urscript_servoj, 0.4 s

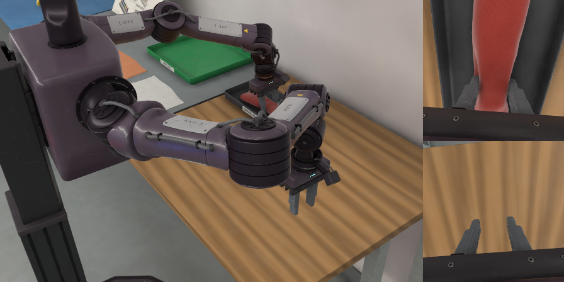R joints 116 66 -126 110 -76 6 37, 435 -336 102, 0 0 -100, -100 -7 0, 40. L joints 88 2 -130 30 -58 28 43, 695 167 24, 14 1 -99, -99 -7 -14, 41. Torso joints 705. Base. Camera -127 -984 909, 37 72 -59, 87 -49 -5
servoj([2.0274, 1.1490, -2.1906, 1.9160, -1.3202, 0.1027, 0.6494]) # right
rq_move(162) # right
servoj([1.5410, 0.0398, -2.2758, 0.5167, -1.0164, 0.4848, 0.7505]) # left
rq_move(160) # left
set_torso([0.705])
set_base([0.000, 0.000, 0.0000])

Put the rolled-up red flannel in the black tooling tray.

servoj([2.0267, 1.1487, -2.1909, 1.9151, -1.3193, 0.1027, 0.6489]) # right
servoj([1.5372, 0.0379, -2.2783, 0.5117, -1.0150, 0.4864, 0.7496]) # left
rq_move(127) # left
set_base([0.000, 0.000, -0.0003])
